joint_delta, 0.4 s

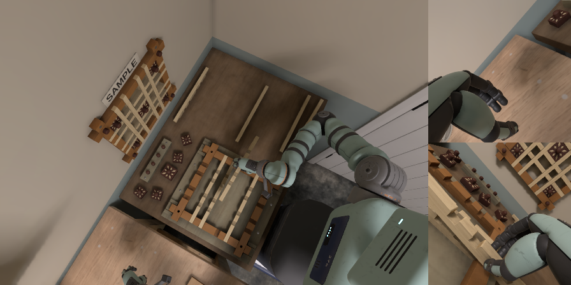R joints 35 44 -50 137 45 -116 109, 412 -133 79, 21 0 -98, 98 0 21, 12, tips 13 27 104, 18 52 105, 3 51 106. L joints 36 65 -24 100 75 -80 55, 546 359 110, 0 0 -100, -100 0 0, 25, tips 12 -20 104, 18 -58 105, 4 -58 105. Torso joints 269. Base. Camera 410 89 1091, 13 -25 -96, -88 -48 0

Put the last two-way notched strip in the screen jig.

R510283431441480303581497t500503499i499500500m500498499 L500501501501501500500501t500500500i499500500m500500500
